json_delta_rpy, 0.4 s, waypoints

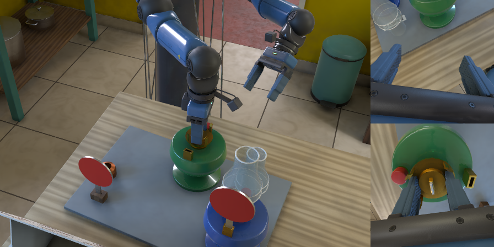R 629 -151 171, 0 0 -100, 85 -52 0, 42. L 522 64 185, 41 -63 -66, -91 -27 -30, 94. Base. Camera 1481 -463 1040, -70 22 -68, 28 96 3

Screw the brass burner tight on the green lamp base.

{"right": {"position": {"x": 0.4, "y": 0.9, "z": -7.4}, "rotation": {"roll": 0.0, "pitch": 0.0, "yaw": -17.6}, "grip": 0.34}, "left": {"position": {"x": 1.8, "y": 0.2, "z": -0.7}, "rotation": {"roll": 0.0, "pitch": 0.1, "yaw": 0.0}}, "base": {"forward": 0.1, "left": 0.0, "turn_left": 0.0}}
